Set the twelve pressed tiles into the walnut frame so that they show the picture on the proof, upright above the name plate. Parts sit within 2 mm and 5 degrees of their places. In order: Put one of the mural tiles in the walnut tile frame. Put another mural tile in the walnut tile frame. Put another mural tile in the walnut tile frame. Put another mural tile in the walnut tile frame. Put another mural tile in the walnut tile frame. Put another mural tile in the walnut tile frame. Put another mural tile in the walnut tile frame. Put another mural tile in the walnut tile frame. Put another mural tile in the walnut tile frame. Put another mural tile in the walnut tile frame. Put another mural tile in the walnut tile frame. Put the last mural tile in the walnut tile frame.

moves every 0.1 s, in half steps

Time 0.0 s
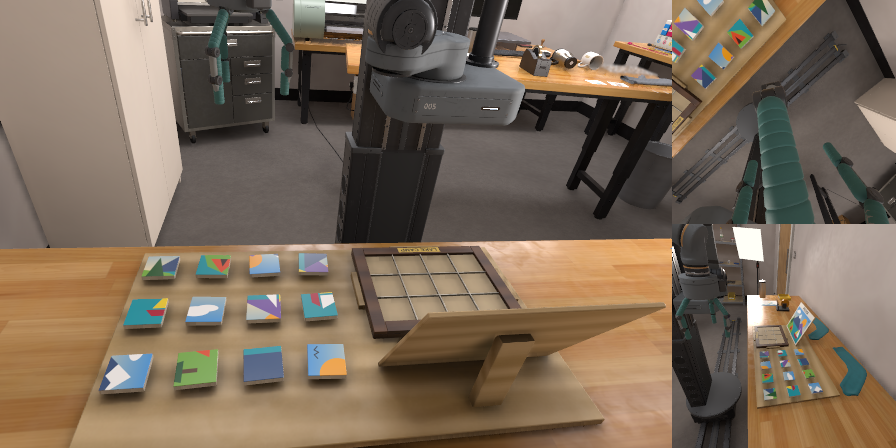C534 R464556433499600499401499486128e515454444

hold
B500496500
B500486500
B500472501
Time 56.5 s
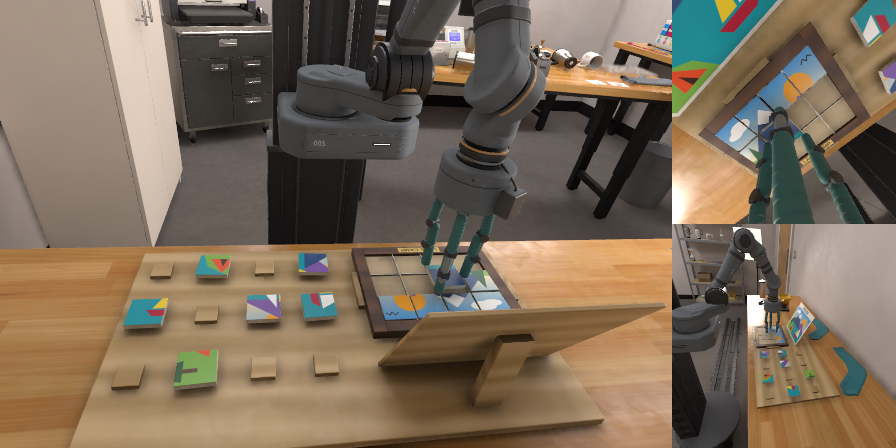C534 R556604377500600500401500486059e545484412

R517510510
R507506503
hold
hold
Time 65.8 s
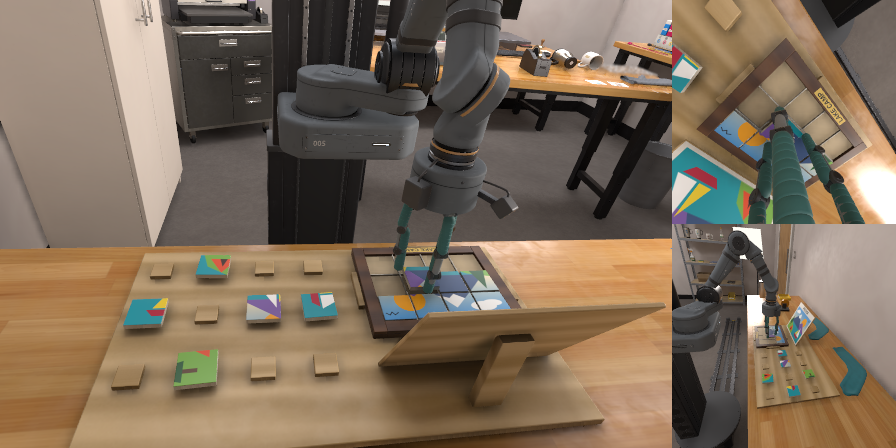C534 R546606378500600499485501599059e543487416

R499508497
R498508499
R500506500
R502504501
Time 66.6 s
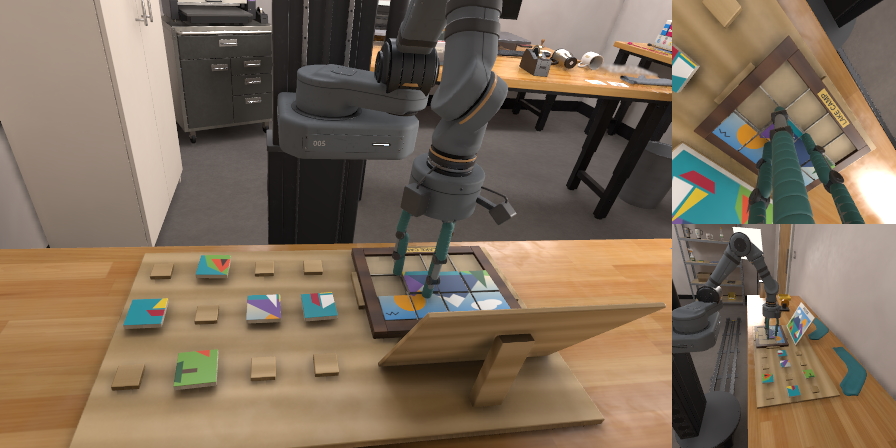C534 R546608378500600499485501599059e543488415

hold
hold
hold
hold
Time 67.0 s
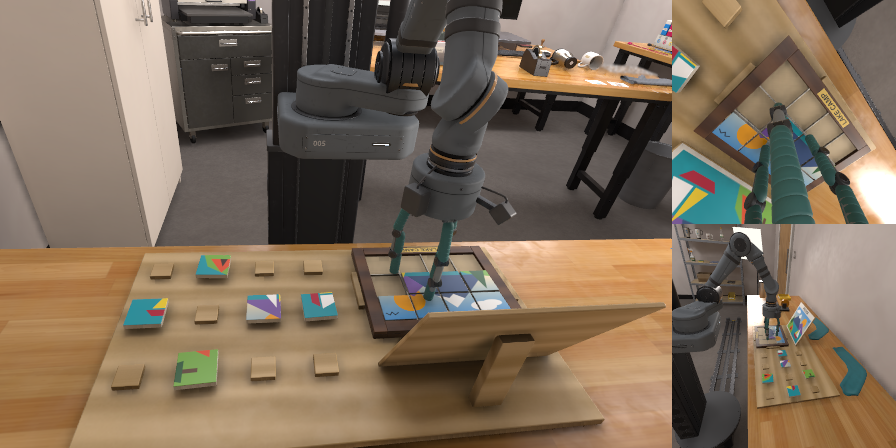C534 R546608378500600499485501599072e543488415

hold
R500494500
R500484500
R490476498
R475474493
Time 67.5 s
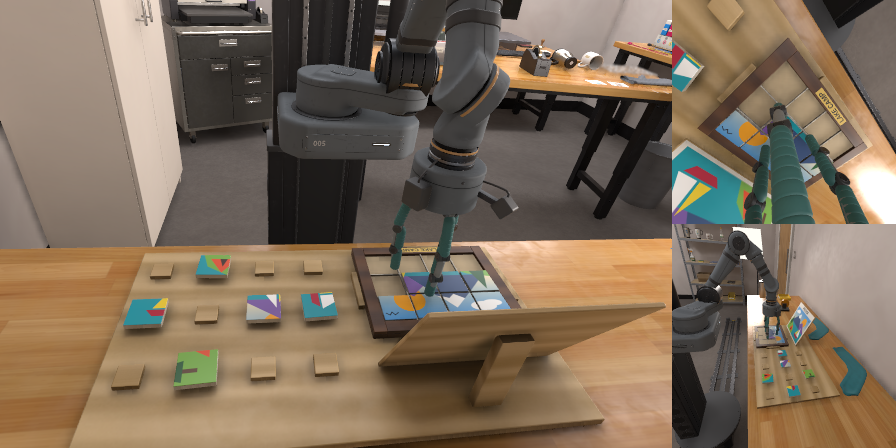C534 R546605378500600499485501599072e542486417

R453478487
R432484479503500499500
R414490475503502499500
R403496472
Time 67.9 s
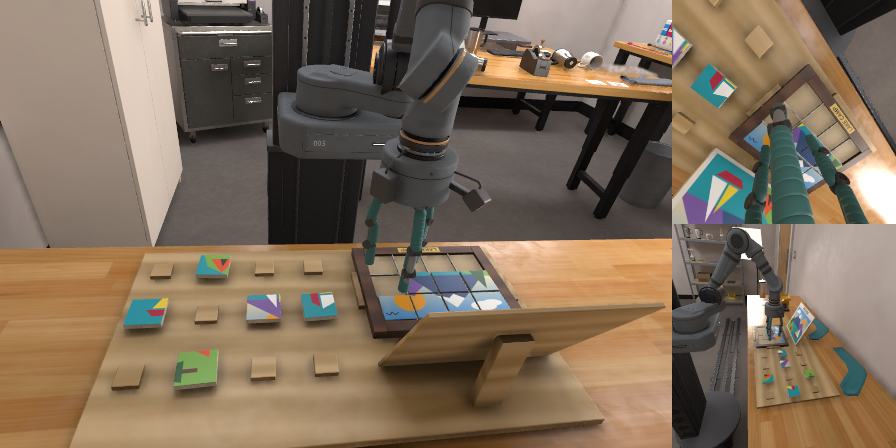C534 R532601374500600500485500599072e534485414

R396500471
R395500470
R395500470500502500500e442516473
R395500470e440518472
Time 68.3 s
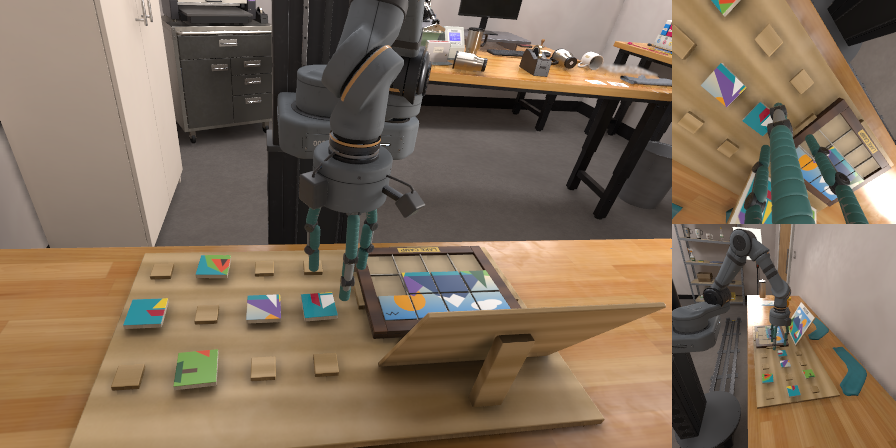C534 R512601368501600500486500599072e521486408

R400504473499502502500
R409510473
R424514478
R446514483
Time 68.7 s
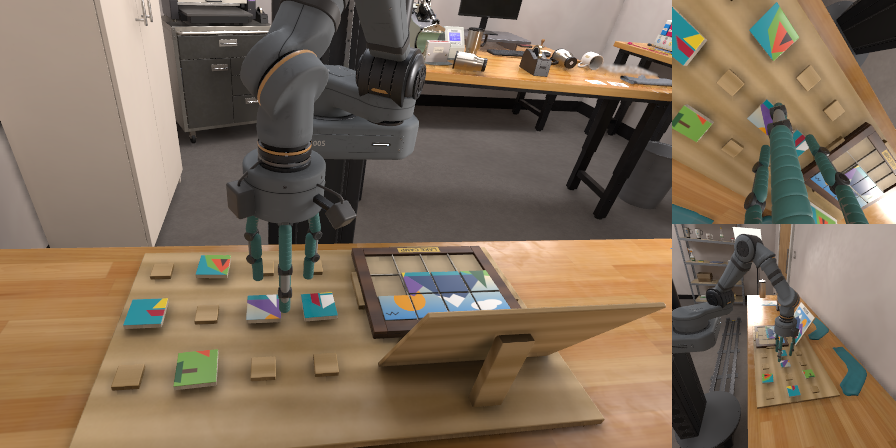C534 R489603361501600500487500599072e509490401

R466512488
R483510494
R493506497497502501500
R498502499
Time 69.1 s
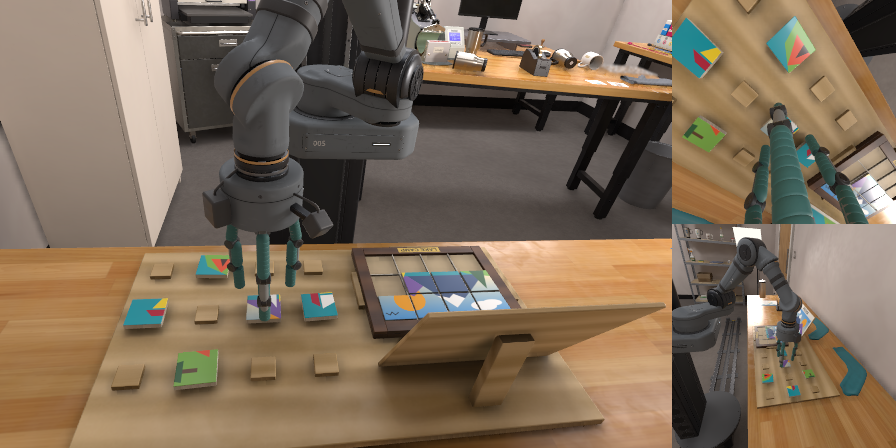C534 R484605360500600500487500599072e505492399

hold
hold
R500500500
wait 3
R500508500
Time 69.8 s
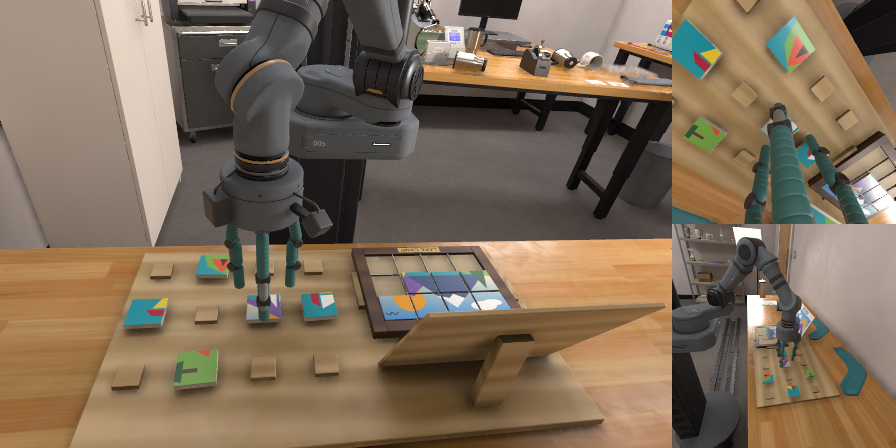C534 R484605360500600499488501599072e505492399

R499516497
R499518497500502500500
R501514498
R500510500
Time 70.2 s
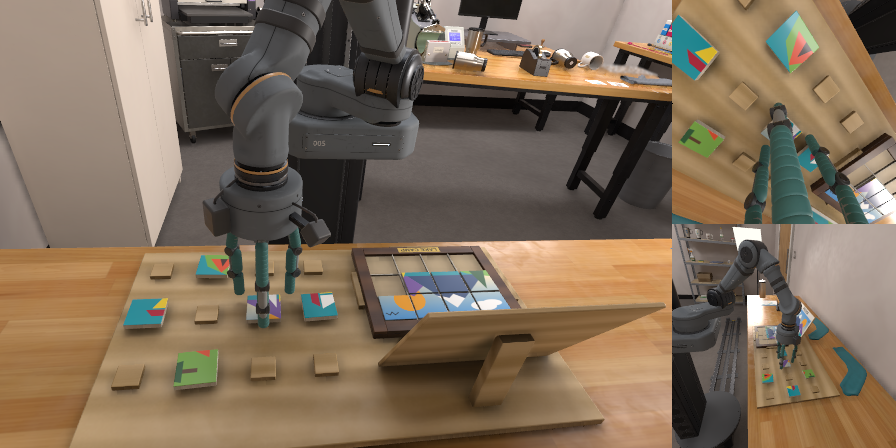C534 R484609359500600499488501599072e504494397

R500506500
hold
hold
hold
R500500500500500500476
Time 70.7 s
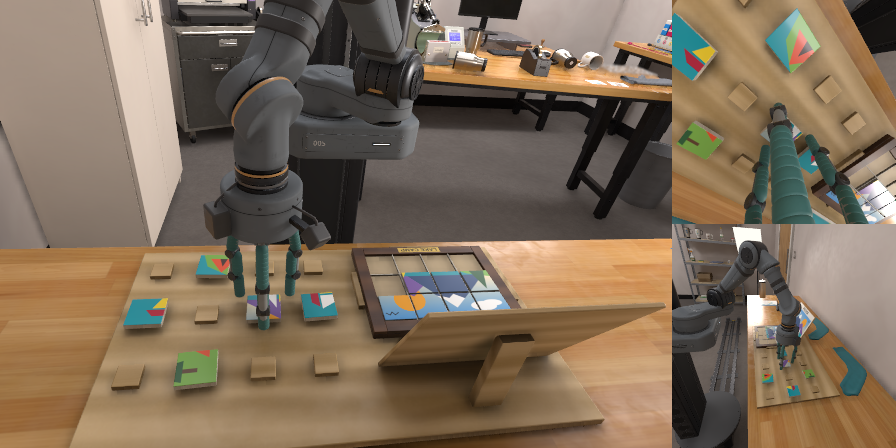C534 R484609359500600499488501599072e504494397

hold
hold
hold
hold
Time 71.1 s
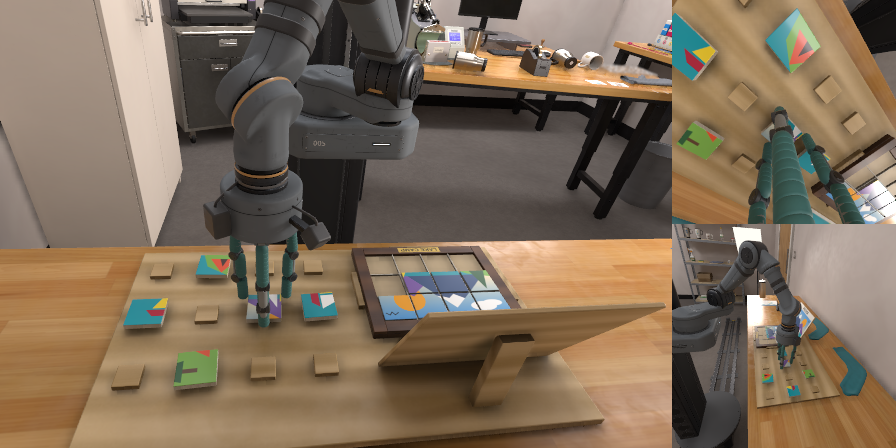C534 R484610359500600499488501599059e504494397

hold
R502494501
R502484501
R509476504
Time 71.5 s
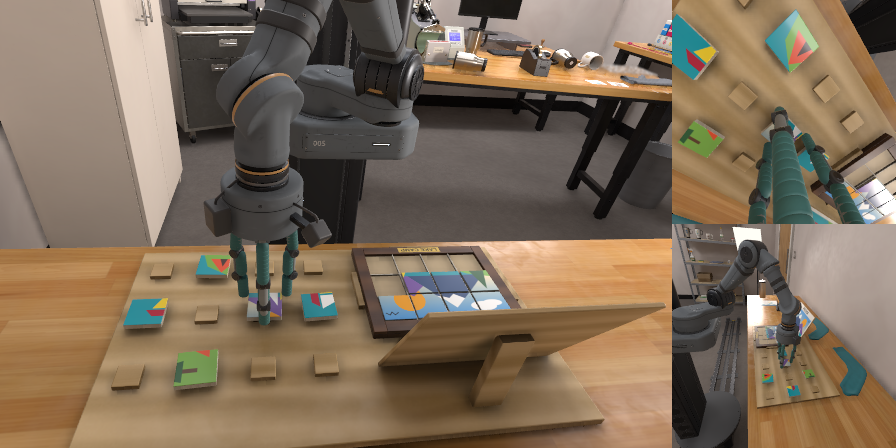C534 R484608359500600499488501599059e505493398

R523474508
R544474514
R565478522502498501500
R583484530
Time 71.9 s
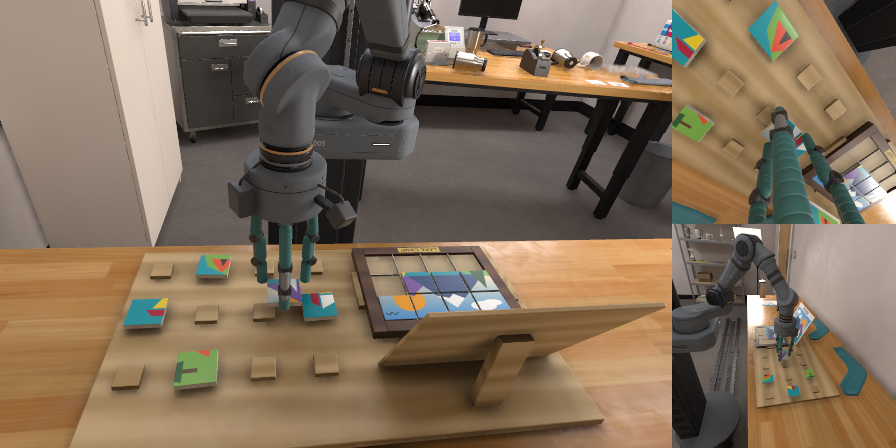C534 R493603362500600499488501599059e512489403

R595490534
R599496533
R601500534501498498500
R597504533
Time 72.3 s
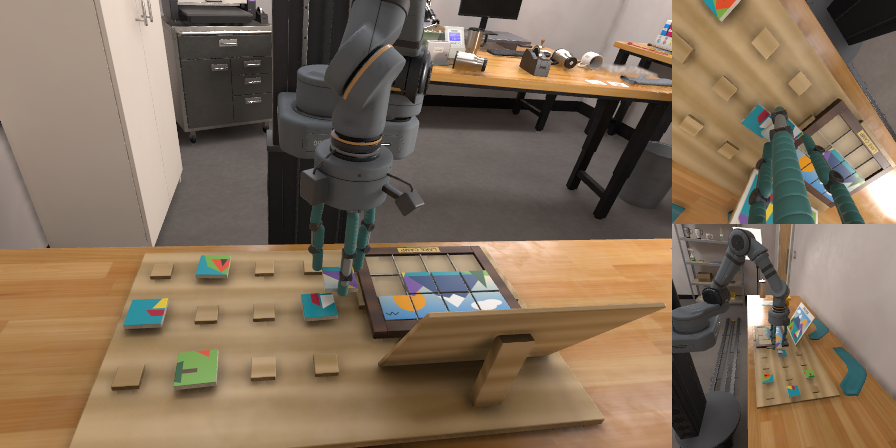C534 R514601370500600499487501599059e525485411

R589510531
R574516526
R555516519
R534514512
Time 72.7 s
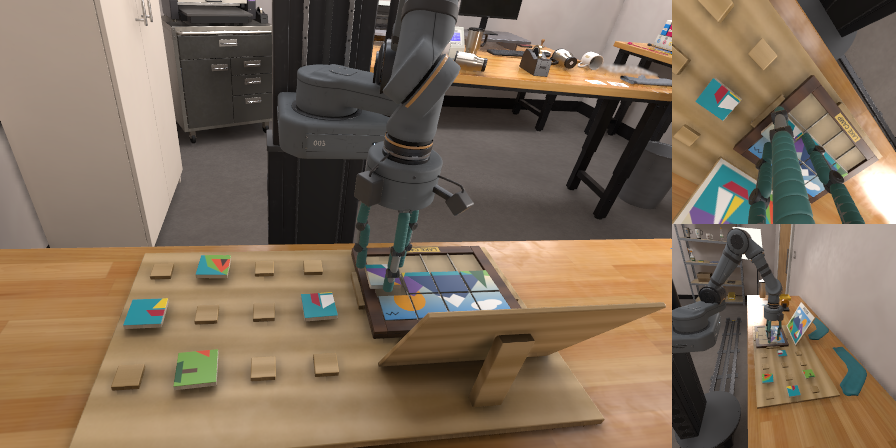C534 R531604376500600500487500599059e534485414

R517510506
R506506501498498499500
hold
R500500500
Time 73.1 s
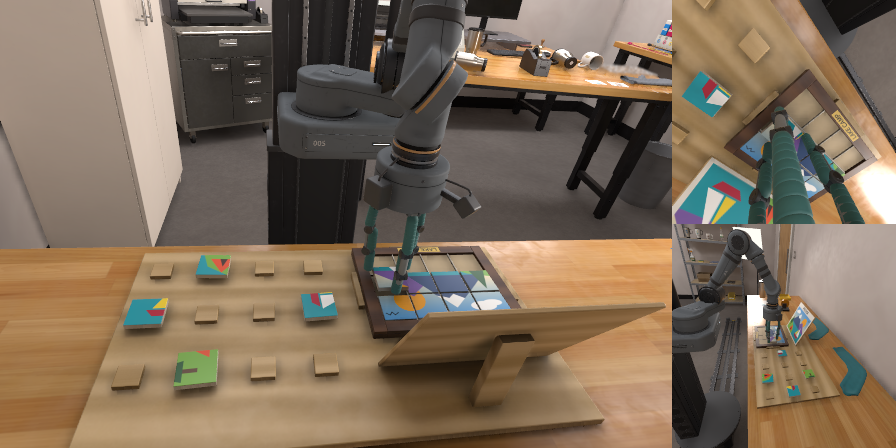C534 R533606376500600499486501599059e535486414

hold
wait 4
R500502500
R501504498500498500500
R501508498500496500500
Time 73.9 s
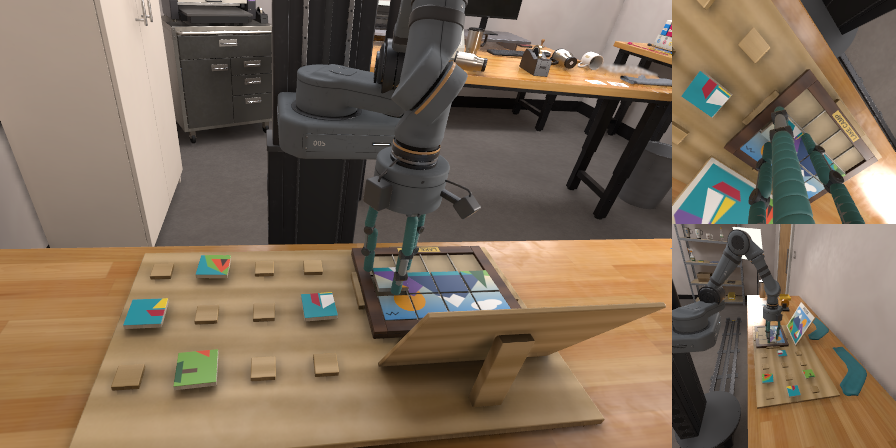C534 R533606376500600499486501599059e535486414

R499508497
R500508500
R500508500
hold
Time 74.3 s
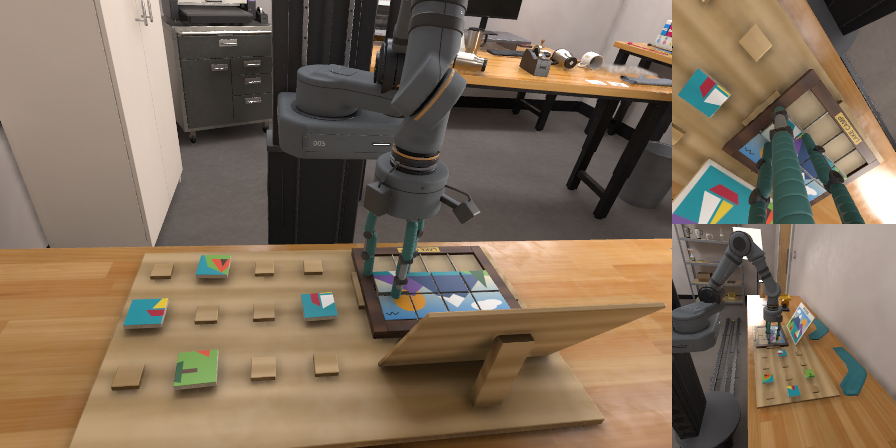C534 R533608376500600499484501599059e535487413

hold
hold
R500500500500500500513
hold
hold
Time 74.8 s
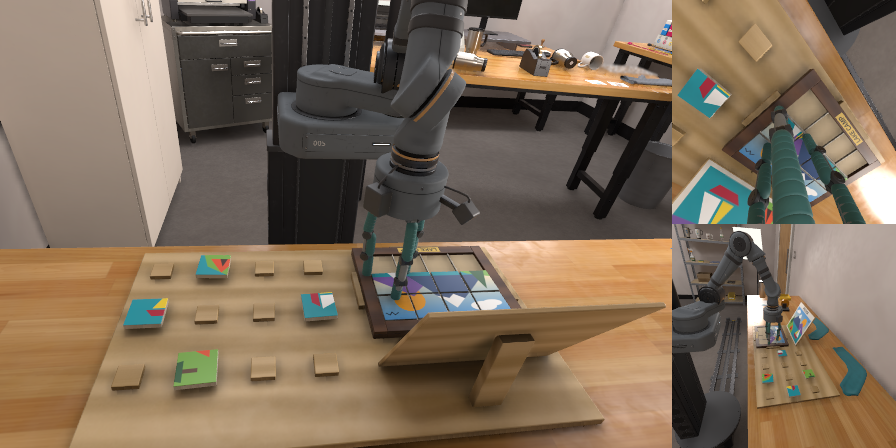C534 R533608376500600499484501599065e535487412

hold
hold
hold
R500494500
R498484499
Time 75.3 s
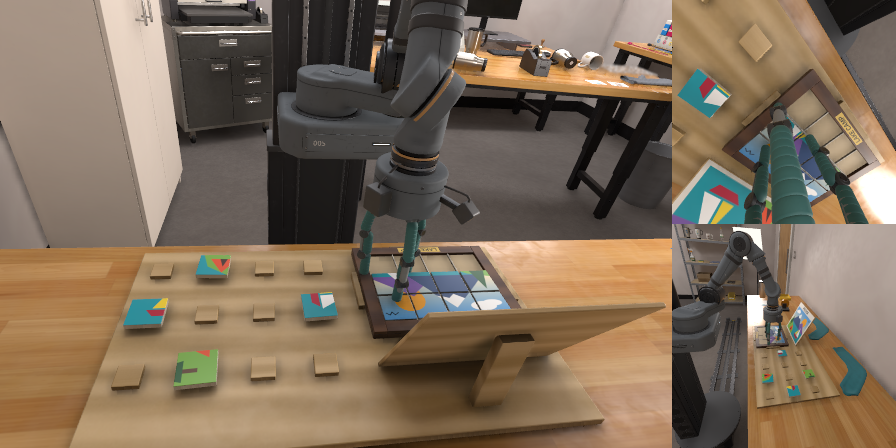C534 R533608376500600499484501599072e535487413

R491476496
R477474487
R458478471502500501500
R440486458
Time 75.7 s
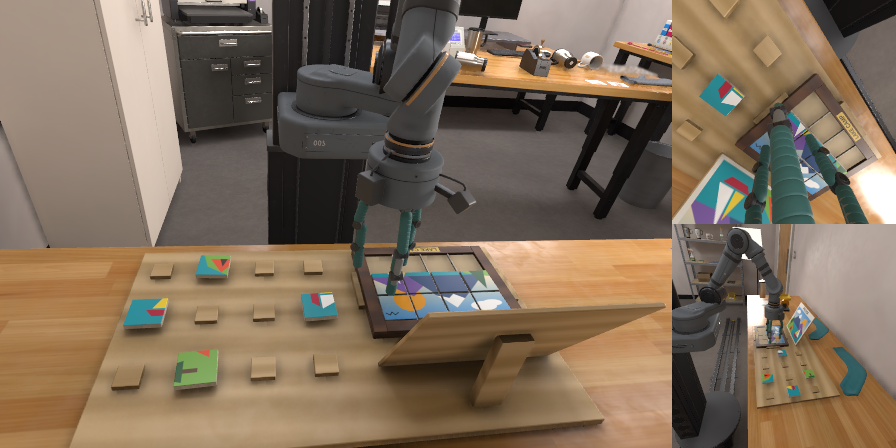C534 R530603374500600499484501599072e532485413

R422494450503498499500
R412498443
R407500439
R405500438
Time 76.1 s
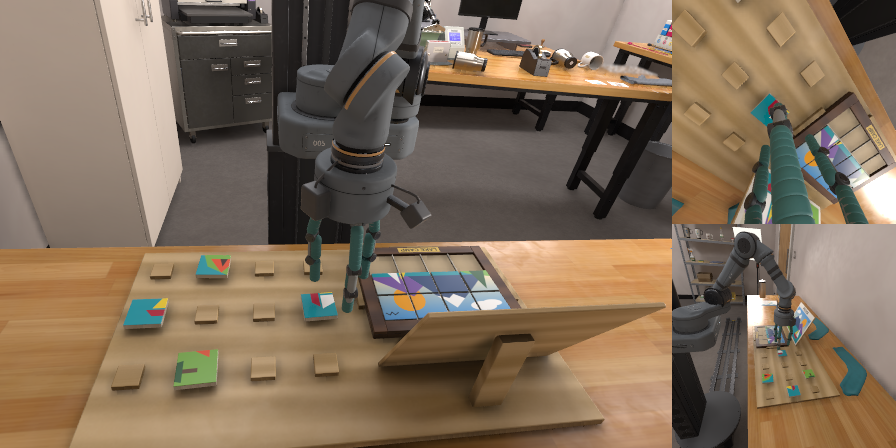C534 R510602361501600501483500599072e521488403

R405500438499498502500e443528453
R404500437e442532455
R404500437
R405500438
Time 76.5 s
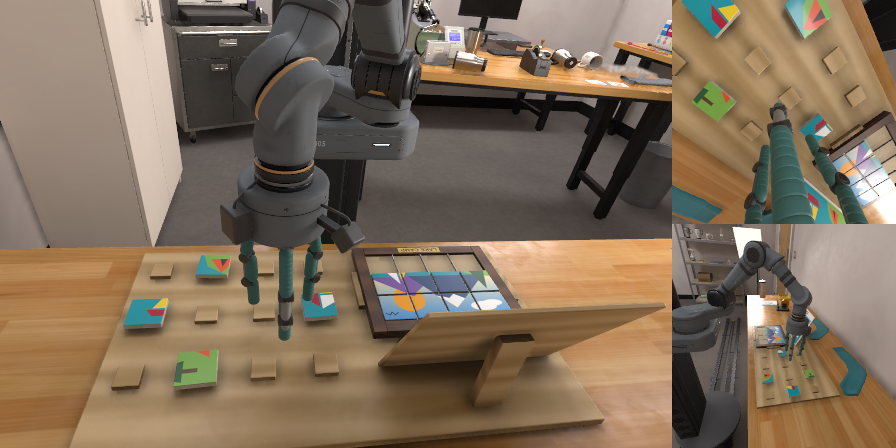C534 R489601347500600501482499598072e507495392

R408504441498498499500
R417508446
R431512454
R450514465
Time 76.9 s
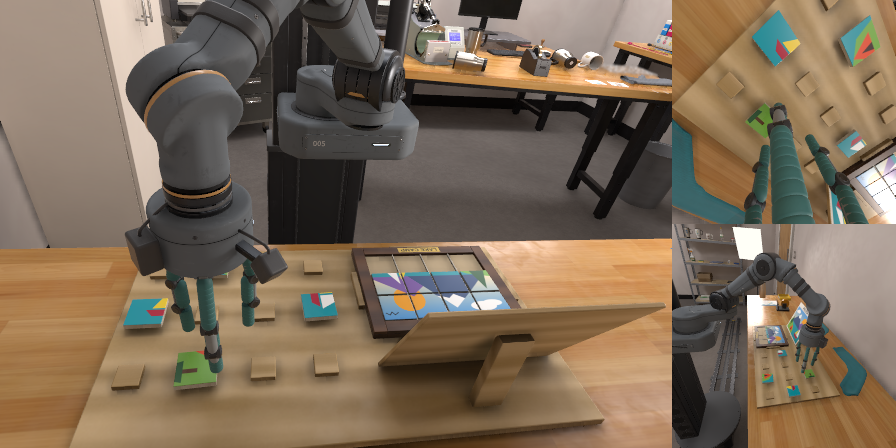C534 R471603335501600501482499598072e493503382

R470514479
R485510489497500501500
R494504495
R499502497497500501500
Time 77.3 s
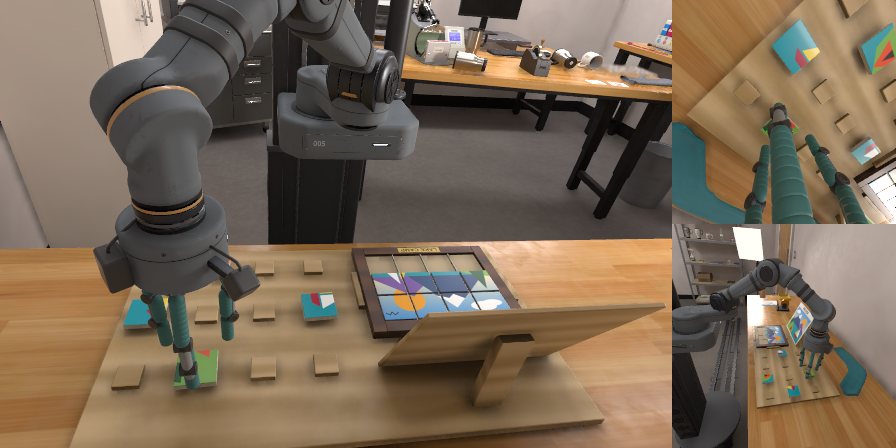C534 R467605332500600500481500598072e490506380

hold
hold
hold
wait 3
R500508500
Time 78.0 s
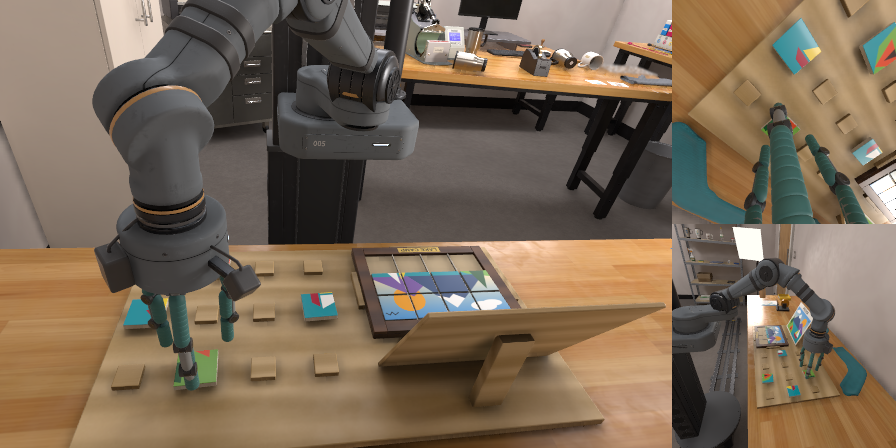C534 R467605332500600499481501598072e490506380

R501516498
R501518498
R501514498
R500510500
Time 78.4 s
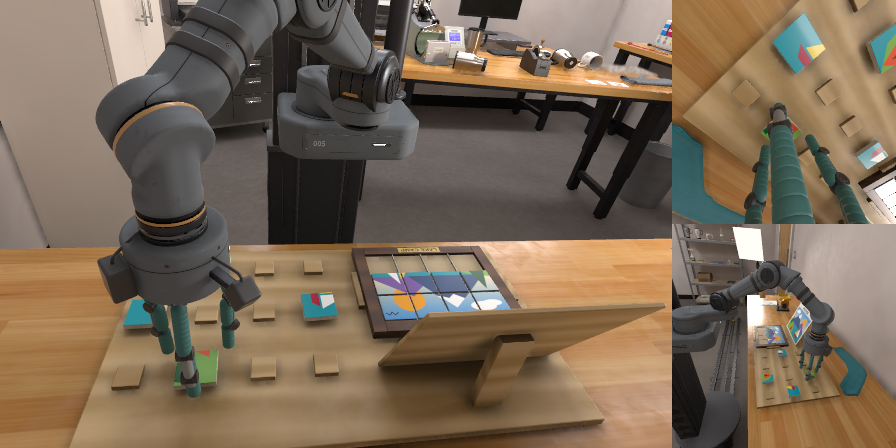C534 R467609332500600500481501598072e490507379

R499506502
hold
hold
hold
R500500500500500500476
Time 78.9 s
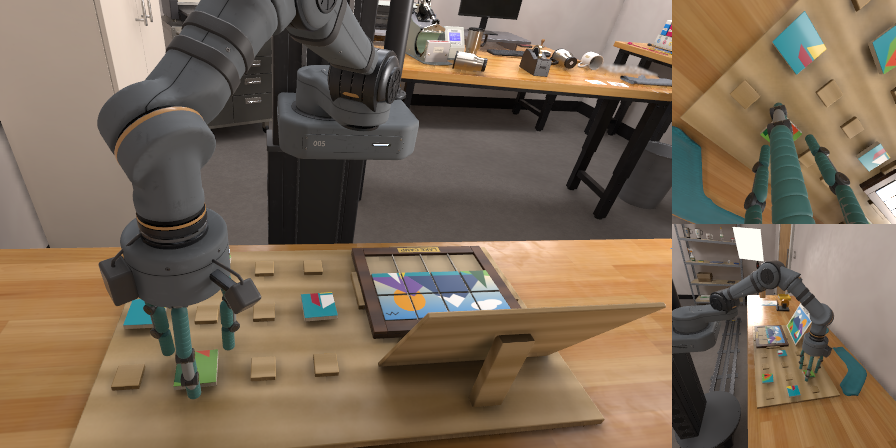C534 R467609332500600499482501598072e490508379

hold
hold
hold
hold
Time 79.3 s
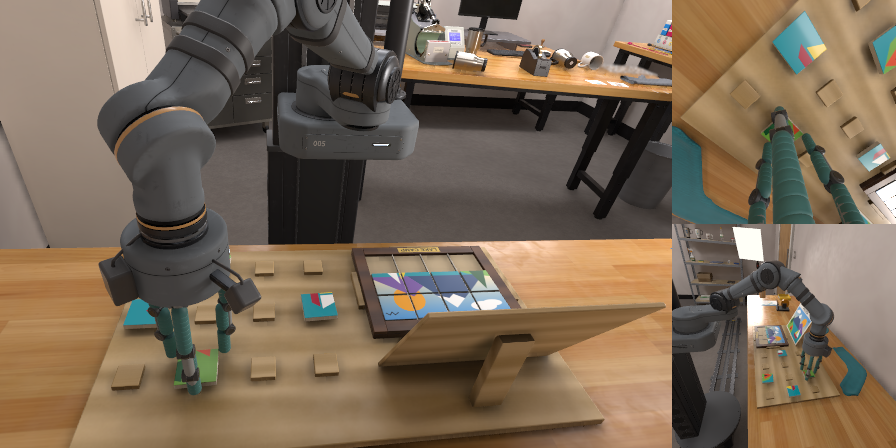C534 R467609332500600499482501598059e490508379

hold
R502494501
R502484501
R511476505500496500500
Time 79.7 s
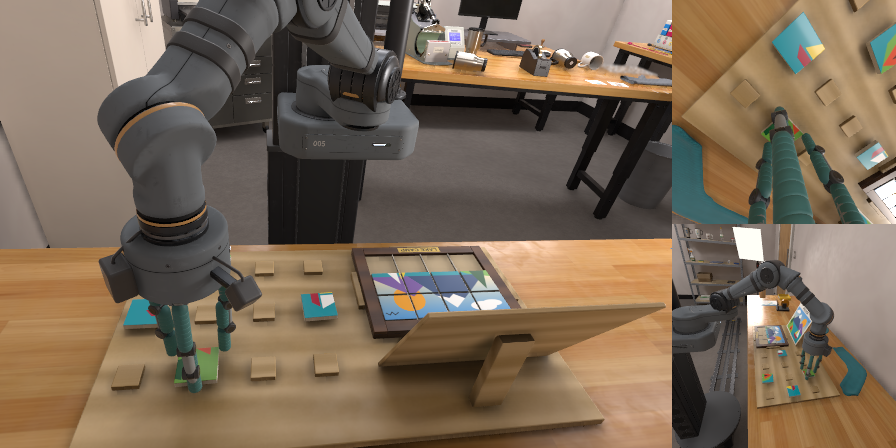C534 R467608332500600499482501598059e490507380

R523474513500490500500
R544474525502482501500
R564478537502472501500
R581484549502466501500
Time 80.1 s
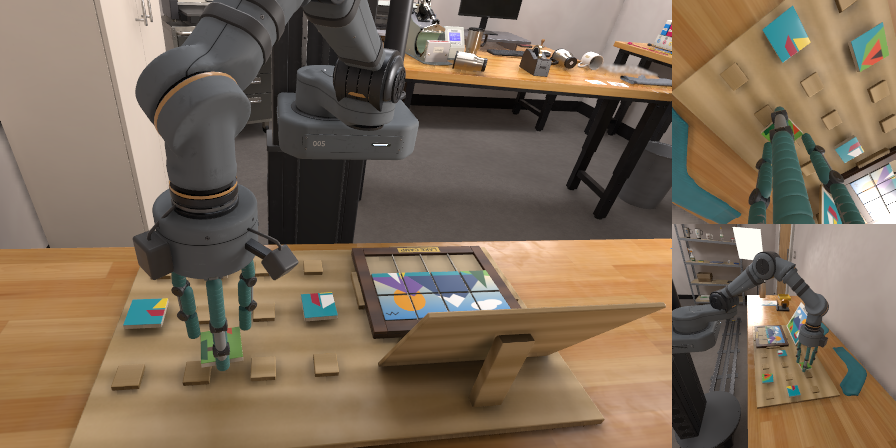C534 R476603337500600499468501595059e497500385

R593490557503460499500
R601494558503458499500
R601498558503458499500
R602500561503458499500
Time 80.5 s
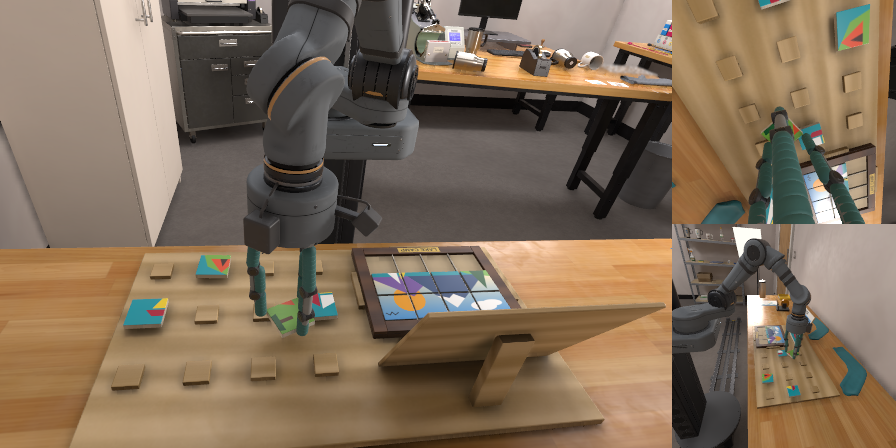C534 R497601350500600499441500581059e512491395

R600500560503458499500
R599500558501458498500
R601500558501458498500
R600500560503458499500
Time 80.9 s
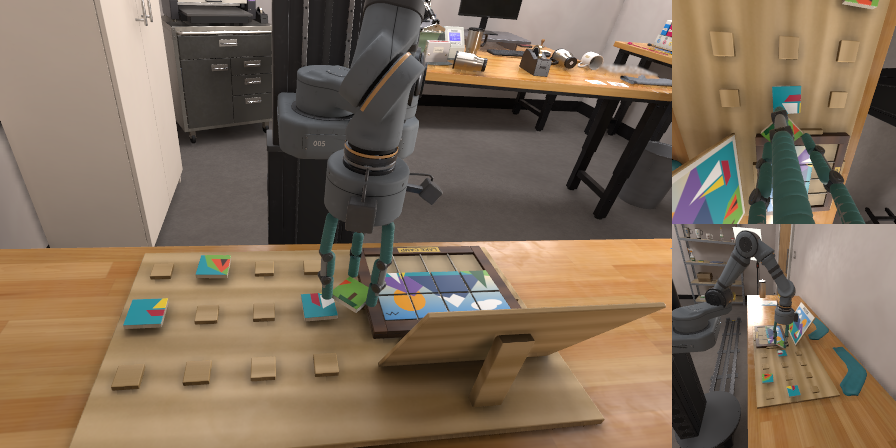C534 R519601363500600499418500558059e525486405

R600498560503458499500
R601500558501458498500e560490550
R601500558500458500500
R600500560500458500500
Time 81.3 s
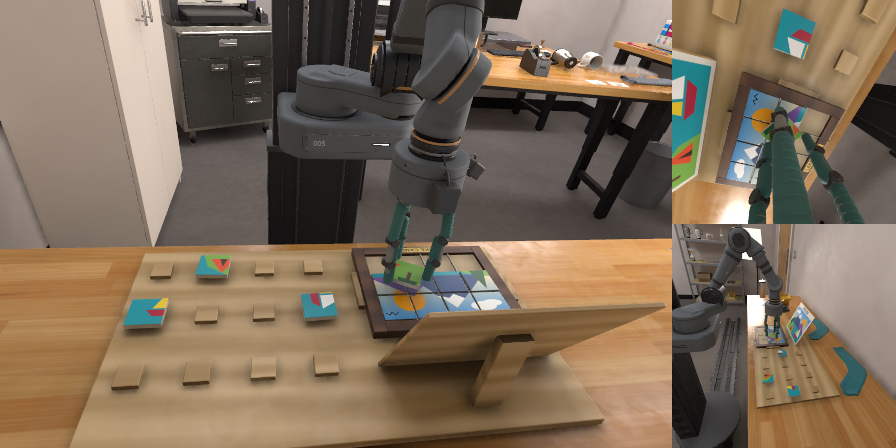C534 R541601376500600500404500529059e539483416

R599500558500458500500
R593504555503460499500
R586510552501462498500
R573514541501468498500
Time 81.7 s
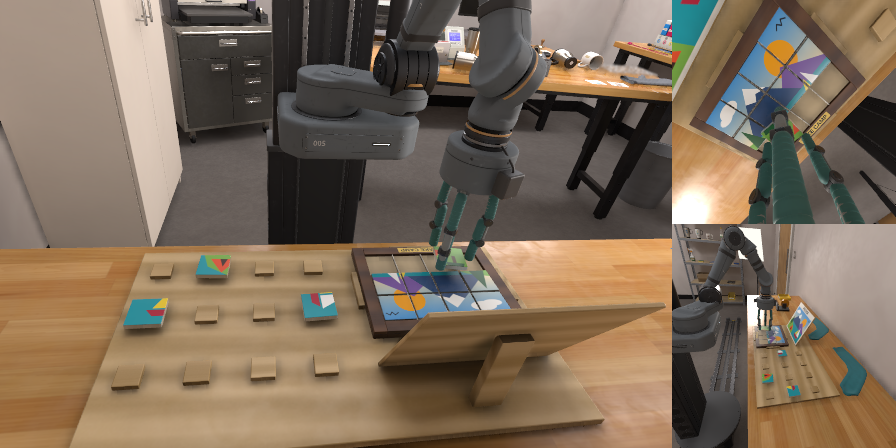C534 R561602388499600499400499499059e550483424

R554514532501478498500
R534514518501486498500
R517510510
R507506503500496500500
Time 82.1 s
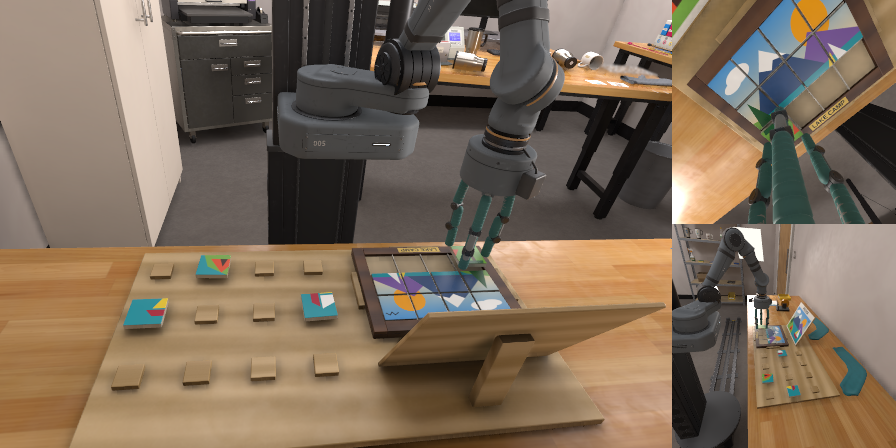C534 R570605393500600500401500487059e555484426

hold
hold
hold
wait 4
R500502500
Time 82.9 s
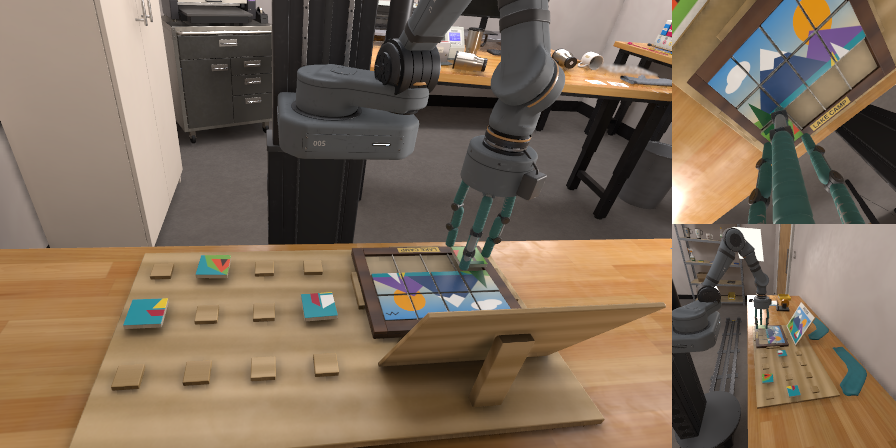C534 R570606393500600500401499486059e555484426

R499506502
R501508503
R502508501
R500508500
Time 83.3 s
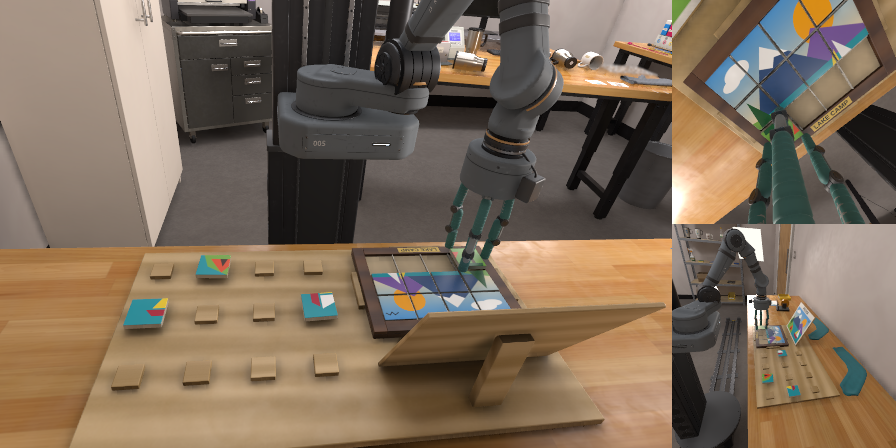C534 R570607394499600500401499486059e556485425

R500508500
hold
R500502500
hold
hold
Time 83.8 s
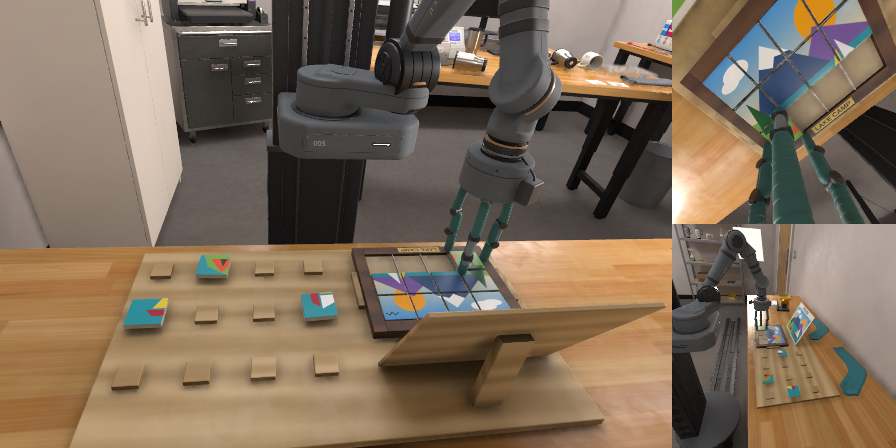C534 R570608394499600500401499486059e556486424

hold
R500500500501498498513
hold
R500500500500500500500
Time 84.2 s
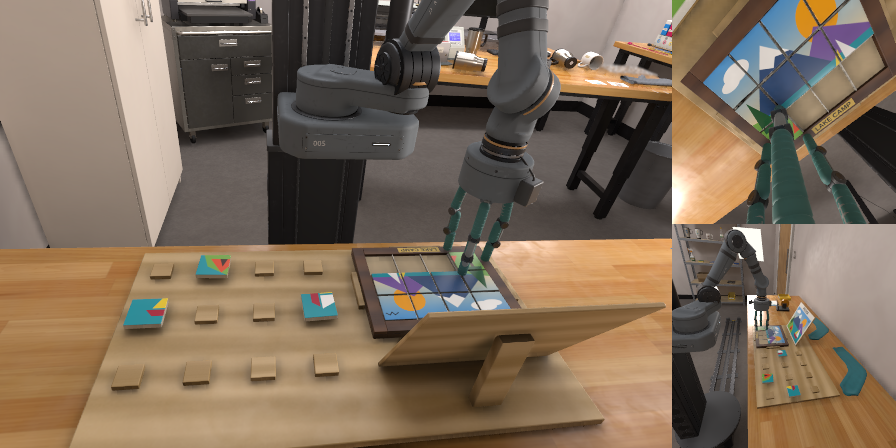C534 R570608394500600500401500485064e556485424

R500500500
hold
hold
R498494499
R498484499
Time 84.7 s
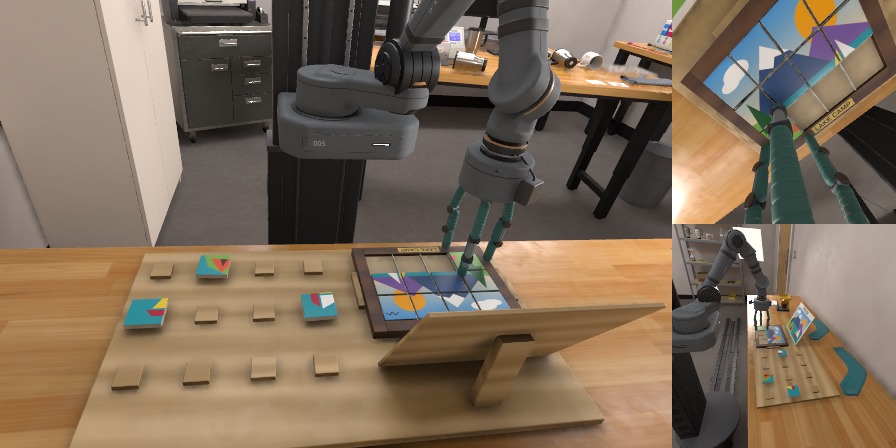C534 R570608393500600500401500485072e556485424

R489476499
R472474498
R447476495500502500500
R423482490
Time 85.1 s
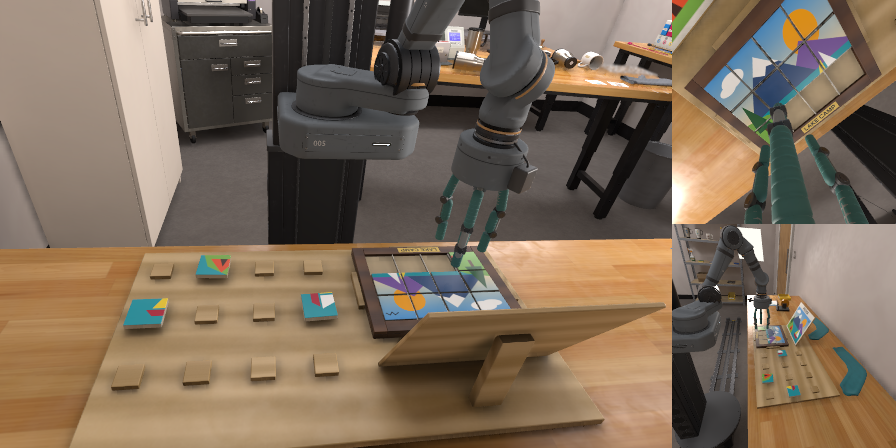C534 R566603393500600500401500485072e551482427

R403490490
R389498487502502501500
R382500487e442496482
R379500485502502501500e444500487
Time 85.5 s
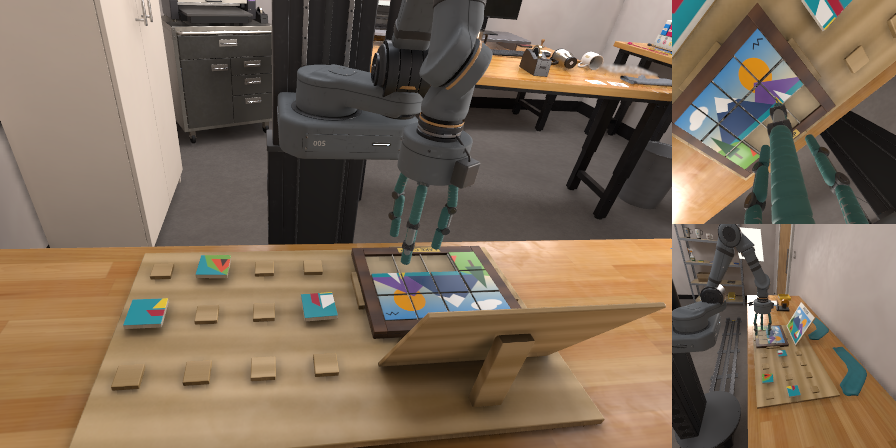C534 R540601390501600500401501487072e538479424

R380500488
R380500488499504502500
R379500485
R379500485501502503500
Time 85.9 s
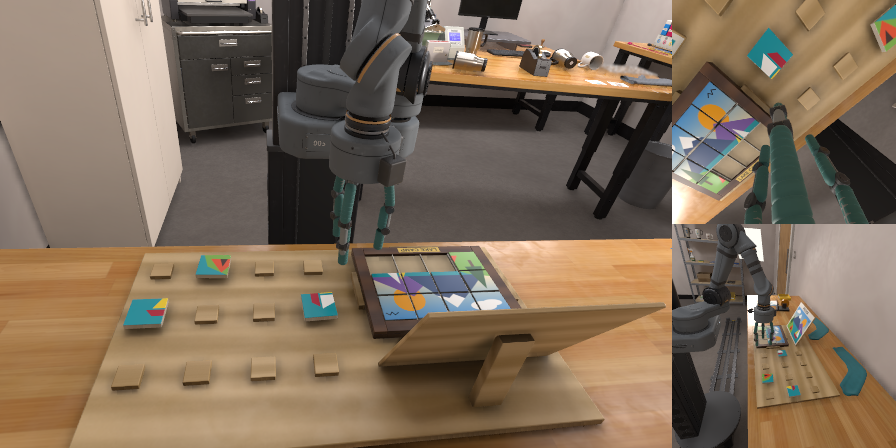C534 R514601387501600499401501489072e524479420

R379500485501502503500
R379500485
R378502487
R378500487500502500500
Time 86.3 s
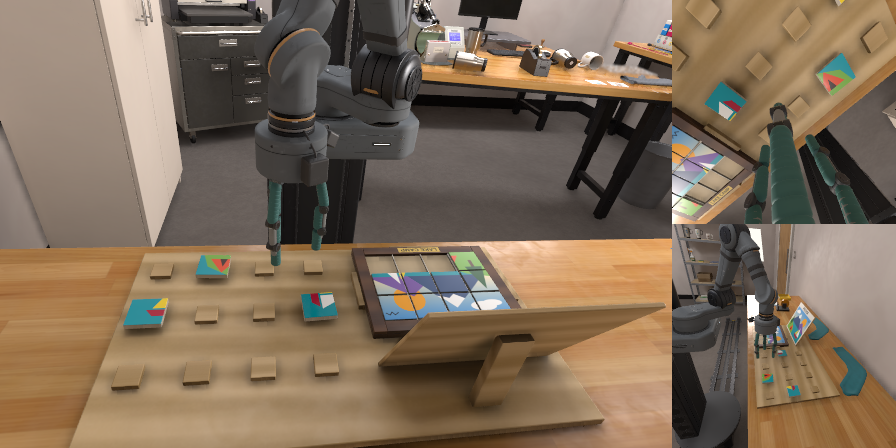C534 R487601383500600500401500489072e508481414

R385502486500504500500
R396510486
R415514489499502502500
R435516492
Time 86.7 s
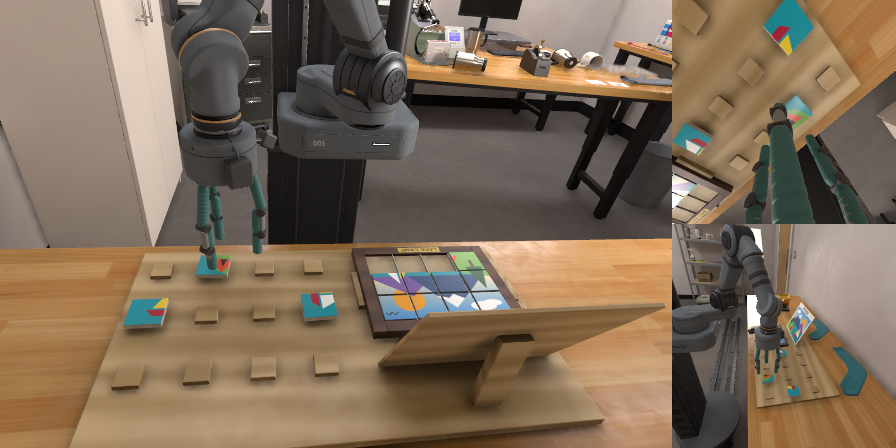C534 R464603381501600500400501491072e492485408

R458512496
R479510497
R492506498
hold
